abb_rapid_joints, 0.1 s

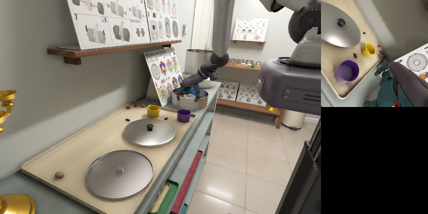R joints 24 55 -16 121 -50 -44 -1, 424 -194 86, 7 -21 -98, 95 31 0, 47, tips 15 4 124, 15 89 125, 6 44 74, -10 40 66, -21 39 59. Torso joints 864. Base. Camera 199 620 400, 38 -84 -40, -90 -43 4
MoveAbsJ [24.4,54.8,-15.8,120.9,-49.8,-43.8,-0.5], vmax, fine, tool0;
g_MoveTo 47.2;
Set_thumb [15.1,4.3,124.1];
Set_index [14.8,89.4,125.4];
Set_middle [6.4,43.5,73.8];
Set_ring [-9.6,40.4,65.8];
Set_little [-21.1,38.7,59.3];
Set_torso [864.4];
Set_base [0.0,0.0,0.0];

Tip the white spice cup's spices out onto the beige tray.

MoveAbsJ [26.9,55.9,-18.9,117.1,-58.1,-47.7,-6.3], vmax, fine, tool0;
g_MoveTo 47.4;
Set_thumb [15.3,4.6,124.2];
Set_index [14.8,90.3,125.4];
Set_middle [6.4,43.6,73.9];
Set_ring [-9.7,40.5,65.4];
Set_little [-21.4,38.9,58.4];
Set_base [-0.1,-0.1,0.0];
